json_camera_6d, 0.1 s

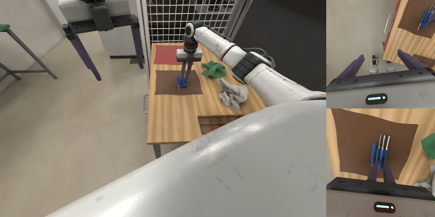R 136 -197 691, 0 61 79, 100 -3 3, 18. L -139 -127 353, 0 58 81, 90 -36 25, 128. Base. Head -26 54. Camera 1361, 0 -58 -81
{"right": {"position": [0.136, -0.197, 0.691], "rotation": [-0.043, -0.793, 0.608, 0.999, -0.032, 0.029], "gripper": 0.018}, "left": {"position": [-0.139, -0.127, 0.353], "rotation": [-0.437, -0.731, 0.524, 0.900, -0.356, 0.254], "gripper": 0.128}, "base": [0.000, 0.000, 0.000], "head": [-0.450, 0.950]}

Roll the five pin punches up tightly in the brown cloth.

{"right": {"position": [0.144, -0.196, 0.658], "rotation": [-0.043, -0.801, 0.597, 0.999, -0.032, 0.029], "gripper": 0.029}, "left": {"position": [-0.139, -0.126, 0.353], "rotation": [-0.437, -0.731, 0.524, 0.900, -0.355, 0.254], "gripper": 0.128}, "base": [0.000, 0.000, 0.000], "head": [-0.450, 0.950]}
